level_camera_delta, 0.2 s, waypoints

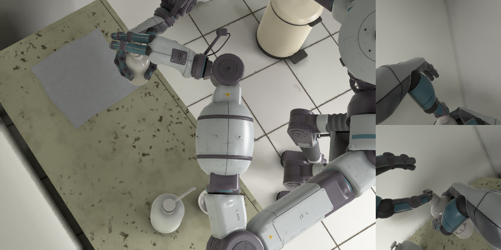R -23 1326 643, 2 31 -95, -100 0 -2, 27, tips 22 33 151, 30 80 153, 6 79 153. L -37 1200 662, -74 55 38, 65 74 20, 93, tips 22 -2 153, 30 -116 155, 6 -116 154. Camera 1565, 8 93 35, 100 -9 0

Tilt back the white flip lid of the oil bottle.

R500499500500500501485t503525494i500483495m500492497 L501494500500500500498t499497500i500500500m500500500
